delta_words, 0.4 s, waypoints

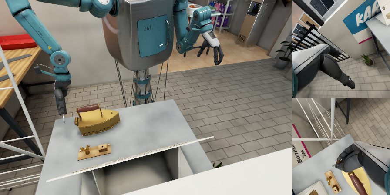R -369 471 466, 24 58 -78, -49 76 42, 6, tips 15 37 124, 21 59 126, 4 57 125. L 330 377 767, 0 100 0, -60 0 80, 96, tips 15 12 123, 21 -106 124, 4 -106 125. Base. Camera 618, -1 65 76, 100 1 0

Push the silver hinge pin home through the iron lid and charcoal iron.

R left 10 down 55 away 84 tipnear 26 ccw 5 tipleft 2 close 6t502513496i499491497m500496498 L right 0 B500500500
